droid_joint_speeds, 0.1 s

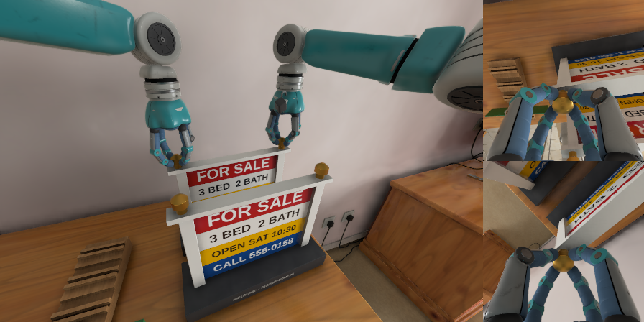R joints 63 29 -42 63 60 -99 23, 575 -215 265, 0 0 -100, 98 20 0, 21, tips 0 -18 122, 18 0 122, 0 16 122, -16 0 122. L joints 82 21 -77 64 86 -83 -166, 526 54 262, -1 0 -100, 71 -70 -1, 21, tips 0 16 123, 18 0 122, 0 -18 123, -17 0 123. Torso joints 580. Base. Head -12 29. Camera 166 -18 441, 86 -18 -48, -20 -98 0

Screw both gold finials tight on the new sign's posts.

[-0.11, -0.10, 0.27, 0.01, -0.26, -0.11, 1.91, 0.95, 0.000, 0.000, 0.000, 0.000, 0.000, 0.000, 0.000, 0.012, -0.002, 0.000, 0.000, 0.000, 0.00, 0.00, 0.00, 0.00, 0.00, 0.00, 0.00, 0.95, 0.000, 0.000, 0.000, 0.000, 0.000, 0.000, 0.000, 0.000, 0.000, 0.000, 0.000, 0.000, 0.000, 0.000, 0.000, 0.00, 0.00, 0.00]
